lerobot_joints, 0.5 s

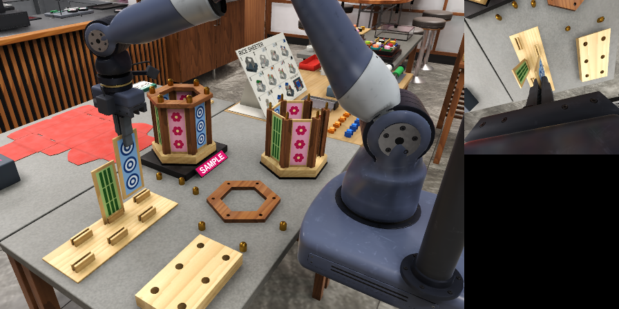R joints -20 45 65 0 70 110, 574 182 255, 1 0 -100, -100 0 -1, 4. Torso joints 588. Base. Camera -20 666 628, 47 -73 -49, -84 -54 -1
{"j1.pos": -19.5, "j2.pos": 45.1, "j3.pos": 64.8, "j4.pos": -0.3, "j5.pos": 69.7, "j6.pos": 109.8, "grip.pos": 3, "t1.pos": 587.7, "forward.pos": 0.0, "left.pos": 0.0, "turn_left.pos": 0.0}

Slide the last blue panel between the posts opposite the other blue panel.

{"j1.pos": -10.6, "j2.pos": 30.1, "j3.pos": 83.3, "j4.pos": -0.5, "j5.pos": 66.5, "j6.pos": 100.3, "grip.pos": 0, "t1.pos": 587.7, "forward.pos": 0.0, "left.pos": 0.0, "turn_left.pos": 0.0}
